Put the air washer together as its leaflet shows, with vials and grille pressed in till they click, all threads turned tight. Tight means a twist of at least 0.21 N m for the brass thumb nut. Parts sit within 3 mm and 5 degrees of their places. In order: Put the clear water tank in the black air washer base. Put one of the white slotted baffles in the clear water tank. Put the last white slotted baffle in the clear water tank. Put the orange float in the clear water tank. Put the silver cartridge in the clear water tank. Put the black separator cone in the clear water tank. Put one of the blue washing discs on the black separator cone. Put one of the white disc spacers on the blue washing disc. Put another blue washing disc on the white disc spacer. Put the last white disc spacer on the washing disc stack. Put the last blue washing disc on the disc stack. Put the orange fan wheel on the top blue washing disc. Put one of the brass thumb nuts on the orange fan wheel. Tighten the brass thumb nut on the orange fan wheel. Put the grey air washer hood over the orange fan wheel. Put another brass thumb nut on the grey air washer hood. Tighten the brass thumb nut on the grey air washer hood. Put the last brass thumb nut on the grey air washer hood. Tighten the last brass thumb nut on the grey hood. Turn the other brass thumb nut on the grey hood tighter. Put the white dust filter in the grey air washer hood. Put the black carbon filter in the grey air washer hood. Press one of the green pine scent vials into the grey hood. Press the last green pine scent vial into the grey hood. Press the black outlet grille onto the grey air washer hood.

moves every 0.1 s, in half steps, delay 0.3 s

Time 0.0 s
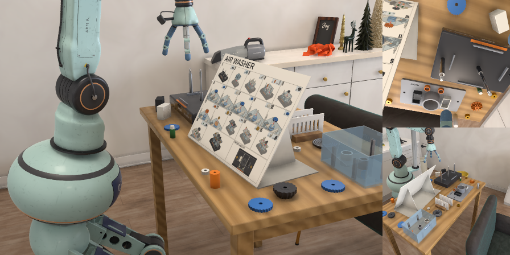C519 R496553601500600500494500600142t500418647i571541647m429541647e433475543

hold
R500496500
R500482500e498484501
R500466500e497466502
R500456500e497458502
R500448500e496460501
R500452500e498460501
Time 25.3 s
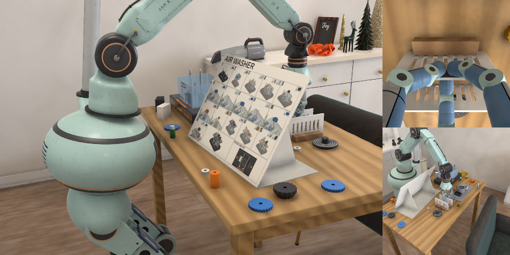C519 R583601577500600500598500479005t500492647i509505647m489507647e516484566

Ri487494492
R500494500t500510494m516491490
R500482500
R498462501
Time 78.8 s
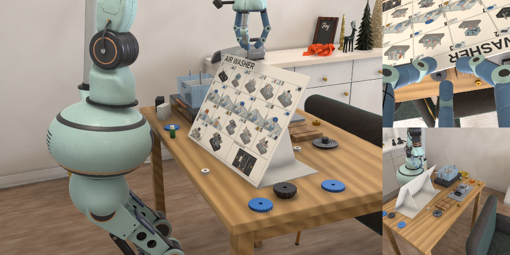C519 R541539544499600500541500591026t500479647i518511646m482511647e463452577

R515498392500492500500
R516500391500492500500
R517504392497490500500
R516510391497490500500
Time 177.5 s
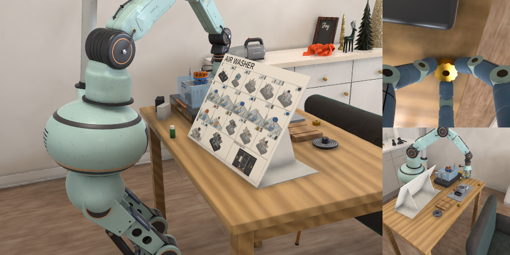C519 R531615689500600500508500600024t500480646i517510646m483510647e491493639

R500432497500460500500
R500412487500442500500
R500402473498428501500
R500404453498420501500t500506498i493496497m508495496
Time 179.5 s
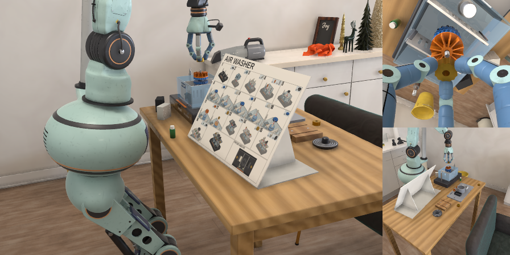C519 R508564642499600501408500461023t500480647i517510646m483509647e456452592

R500502500
R498508501499500498500
R497510500
R500510500
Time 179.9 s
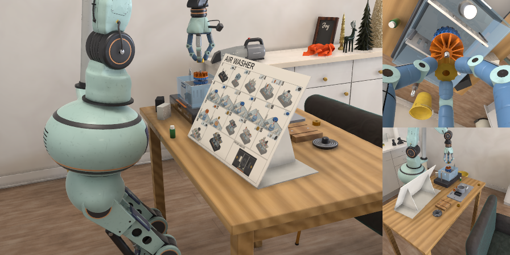C519 R508565642499600501408500460024t500480647i517510646m483509647e456452592

R502510499
R500510500
R500510500
R500510500
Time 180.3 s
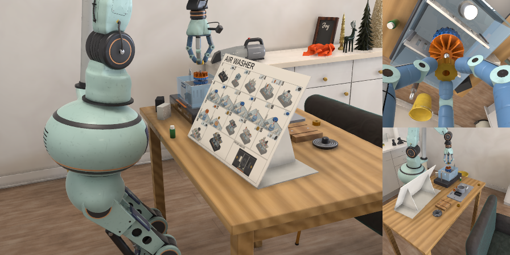C519 R508567642500600501408500460024t500480647i517510646m483509647e456452593

R500510500
R500510500
R500510500
R500510500
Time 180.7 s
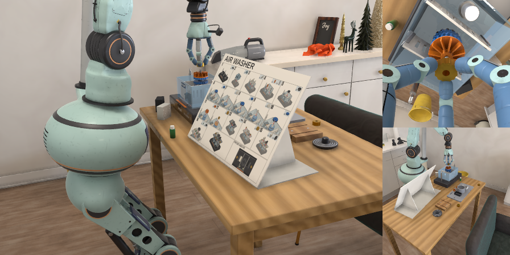C519 R508569642500600500408500460024t500480647i517510646m483509647e457453594

R500510500
R500510500
R500510500
R500510500
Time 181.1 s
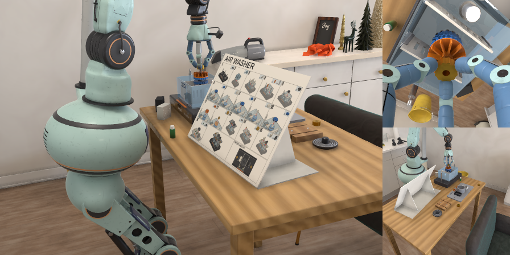C519 R508571642500600500408500460024t500480647i517510646m483509647e459453595

R500508500i494495497
R500498500t500506498m507496497
hold
hold
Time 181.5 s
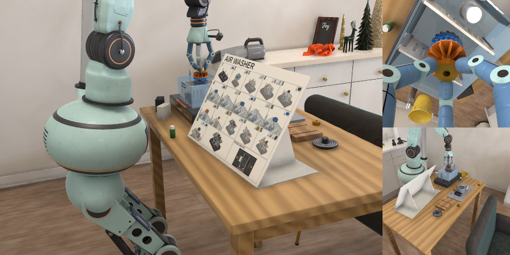C519 R507573642500600501408500460023t500480646i517510646m483509646e460453596

Ri493495497
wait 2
R500500500500504500500m508496497
R500500500500510500500t500509496i489493495m511494495
R500500500500524500500m512494495
R500500500500544500500i488493494
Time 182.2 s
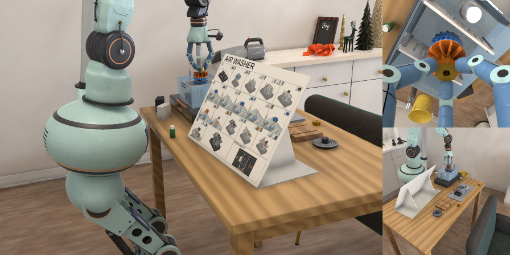C519 R507573642500600501408500460023t500480647i518510646m483510647e459453596

R502500499500574500500t500509496m511493495
R502500499500600500500
R500500500500610500500t500510496i488492494m512492494
R500500500500610500500t500511495i486491493m514491493
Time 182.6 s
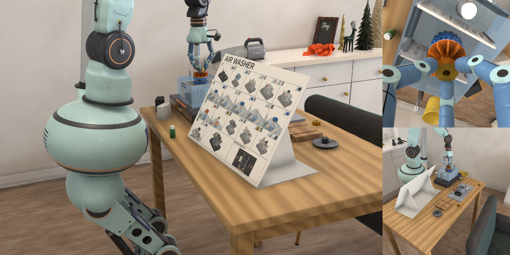C519 R507573642500600500402500478023t500481646i518510646m484510647e459453596

R502500499500612500500t500512495i484491492m515491492
R502500499501614502500t500513494i484490491m516490491
R502500499501614502500
R502500499500614500500
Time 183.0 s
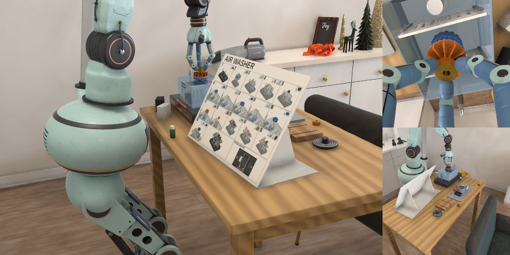C519 R508573642501600500421500562022t500481646i517510646m484510647e459453596

R500500500500612500500
R500500500500612500500
R502500499501612502500
R502500499501614502500
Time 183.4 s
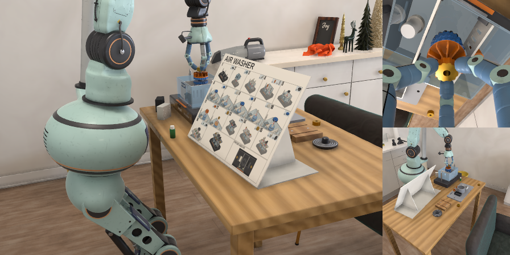C519 R508573642500600500485500599022t500481646i518510646m485510647e460453596

R500500500500616500500i483491491m515490492
R500500500500612500500
R500500500500614500500
R502500499500612500500
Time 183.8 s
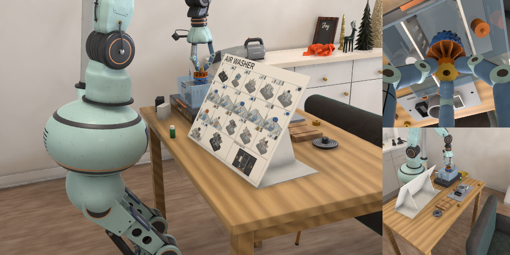C519 R508573641500600500564500576022t500481646i518509646m485510646e460454596

R502500499502614499500
R500500500502612499500
R500500500500614500500
R500500500500614500500
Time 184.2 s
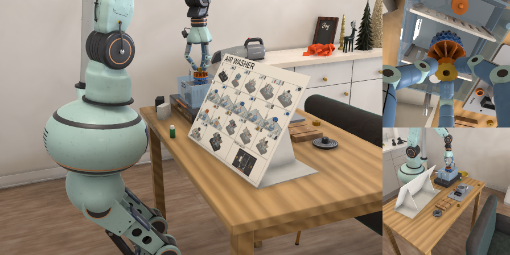C519 R508573641500600500600500492022t500480646i517509646m485509646e460453596

R500500500500614500500
R500500500502614499500
R500500500502612499500
R500500500500616500500
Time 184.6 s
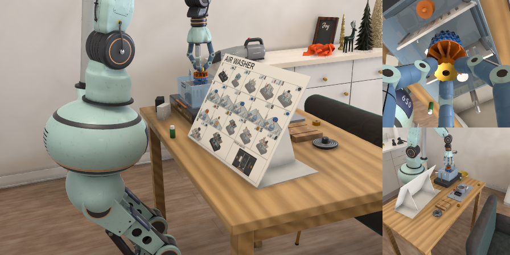C519 R508573641500600500568500427022t500480646i517509646m484509647e460453596

R500500500500614500500
R500500500500606500500
R500500500500568500500
hold
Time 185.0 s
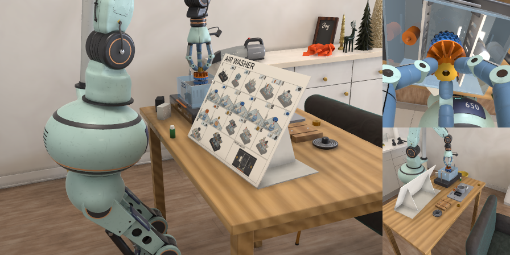C519 R507573641500600500489500401022t500480646i517510646m484509647e460453596

R502500499500504500500t500511495i487493493m513492493
Rt500509496i489494495m510493495
Rt500507497i492495496m508495496
R502500499500496500500t500503499i497498499m503498499
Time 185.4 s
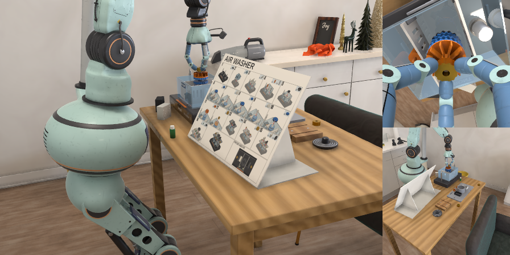C519 R507573641500600500442500418022t500481646i517510646m484509647e460453596

R502500499500490500500t500499500i501500500m500501500
R503500500500474500500t500497500i503501500m498502500
R503500500500456500500t500496500i504502500m497502500
R500500500499426498500
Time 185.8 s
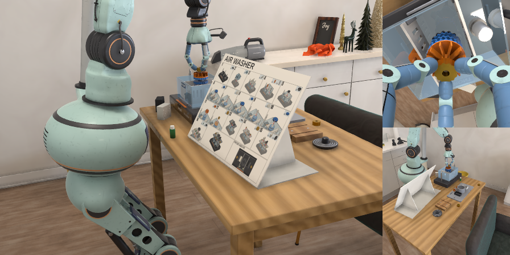C519 R507573641500600500443500418023t500480646i517510646m483509647e460453596

R500500500499398498500i502501500
R500500500500386500500m498502500
R500500500500386500500
R500500500500384500500
